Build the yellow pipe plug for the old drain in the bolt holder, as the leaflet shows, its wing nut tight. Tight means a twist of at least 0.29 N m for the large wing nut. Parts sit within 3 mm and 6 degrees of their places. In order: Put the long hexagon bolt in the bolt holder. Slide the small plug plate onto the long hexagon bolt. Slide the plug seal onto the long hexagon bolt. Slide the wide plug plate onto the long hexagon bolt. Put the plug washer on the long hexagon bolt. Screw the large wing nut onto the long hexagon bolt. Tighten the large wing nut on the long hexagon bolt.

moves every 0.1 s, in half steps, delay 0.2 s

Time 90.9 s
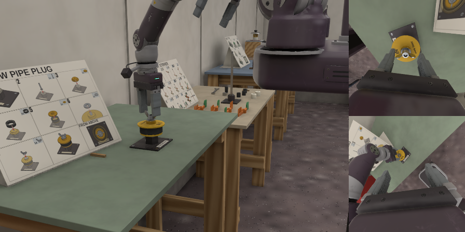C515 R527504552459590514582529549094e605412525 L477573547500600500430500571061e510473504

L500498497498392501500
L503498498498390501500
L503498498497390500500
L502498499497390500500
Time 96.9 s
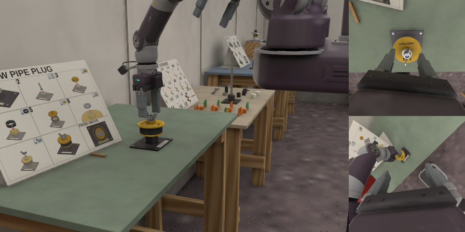C515 R527504552459590514582529549094e605412525 L477574547500600500547500588061e510474504

L500498497498388501500
L500498497497386500500
L503498498497386500500
L503498498496388501500
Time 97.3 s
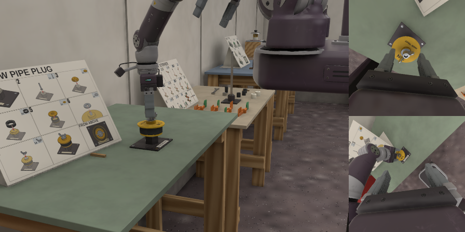C515 R527504552459590514582529549094e604412525 L477574548500600500480500598061e510474504

L502498499497386502500
L500498497498388501500
L500498497498388501460
L500498497497386500460
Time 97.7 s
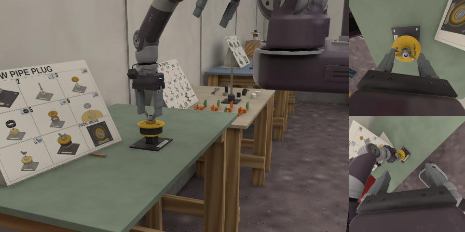C515 R527504552459590514582529549094e605412525 L477574547500600500414500551061e510474504

L502498499497394500460
L502498499498434501477
L502498499500482500500
L500498497502536499500
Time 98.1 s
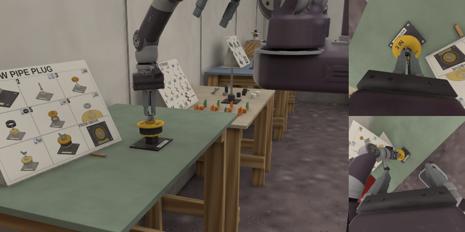C515 R527504552459590514582529549094e604412525 L477574547500600500404500472012e510474504

L500498497503580500500
L500498497503600500500
L500498497503602500500
L500498497503602500500
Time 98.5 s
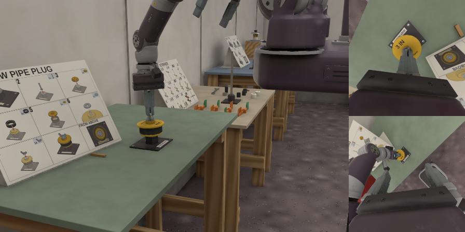C515 R527504552459590514582529549094e604412525 L477574548500600500400500499003e510474504

L500500497503600500500
L500500497501600502500
L498500497501600502500
L498500497501590502500
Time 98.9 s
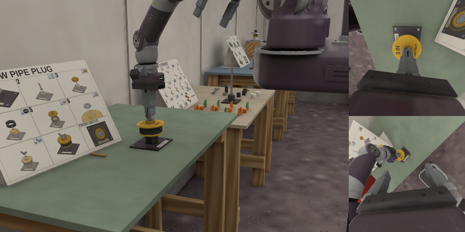C515 R527504552459590514582529549094e604412525 L477574548501600500420501560003e510474504

L498500497501576502500
L498500497502572503500
L498500497502572503500
L496500498501570502500
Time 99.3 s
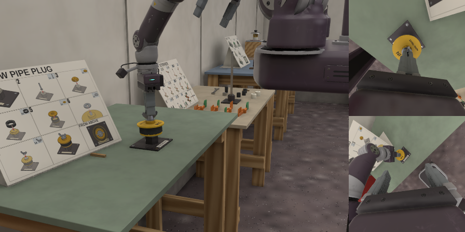C515 R527504552459590514582529549094e604412525 L477574547501600500473501596003e510474504

L496500498501566502500
L497500500502542503500
hold
hold
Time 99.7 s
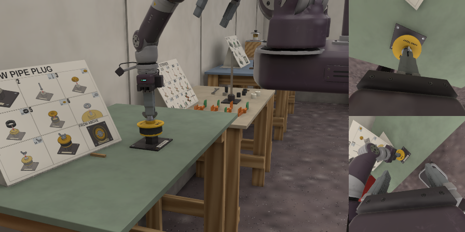C515 R527504552459590514582529549094e604412525 L477574547501600499528500596003e510474504

hold
L497498500501496502540
L497498500501492502540
L497500500500486503540
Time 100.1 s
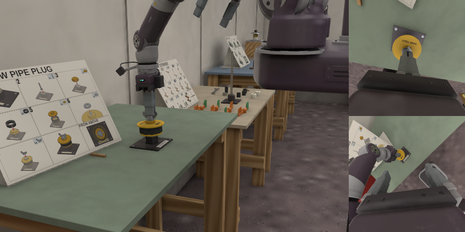C515 R527504552459590514582529549094e604412525 L477574547501600500530500595005e510474504

L500500497500474503525
L502498499498440501500
L502496499498406501500
L500498497498388501500
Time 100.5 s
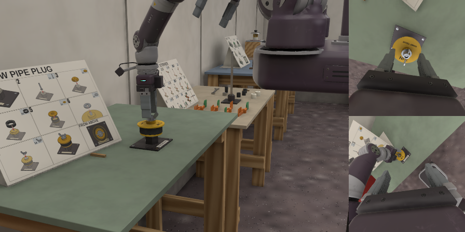C515 R526504552459590514582529549094e604412525 L477574547500600500515500599061e510474504

L500498497498386501500
L500498497497386500500
L503498498497388500500
L503498498497388502500
